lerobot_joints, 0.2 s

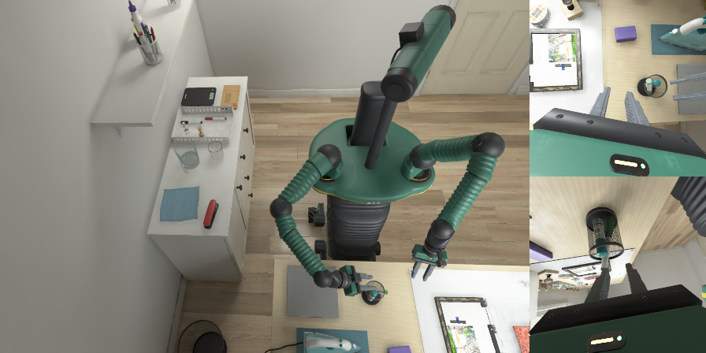R joints 47 96 78 85 140 -59 97, 521 -27 105, -13 80 -59, -99 -16 0, 34. L joints 42 31 54 122 128 -27 35, 512 149 184, 34 -9 -94, -24 -97 0, 32. Torso joints 671. Base. Camera 956 -348 1544, -55 -9 -83, -5 100 -7
{"right_j1.pos": 46.8, "right_j2.pos": 96.4, "right_j3.pos": 78.2, "right_j4.pos": 84.7, "right_j5.pos": 139.9, "right_j6.pos": -58.7, "right_j7.pos": 97.1, "right_grip.pos": 31, "left_j1.pos": 41.6, "left_j2.pos": 30.7, "left_j3.pos": 54.1, "left_j4.pos": 121.5, "left_j5.pos": 127.6, "left_j6.pos": -26.6, "left_j7.pos": 34.8, "left_grip.pos": 29, "t1.pos": 671.0, "forward.pos": 0.0, "left.pos": 0.0, "turn_left.pos": 0.0}

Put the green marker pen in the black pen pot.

{"right_j1.pos": 48.9, "right_j2.pos": 93.8, "right_j3.pos": 80.3, "right_j4.pos": 84.1, "right_j5.pos": 141.9, "right_j6.pos": -62.8, "right_j7.pos": 97.1, "right_grip.pos": 31, "left_j1.pos": 41.6, "left_j2.pos": 30.7, "left_j3.pos": 54.1, "left_j4.pos": 121.5, "left_j5.pos": 127.6, "left_j6.pos": -26.6, "left_j7.pos": 34.8, "left_grip.pos": 29, "t1.pos": 671.0, "forward.pos": -0.1, "left.pos": 0.0, "turn_left.pos": 0.0}
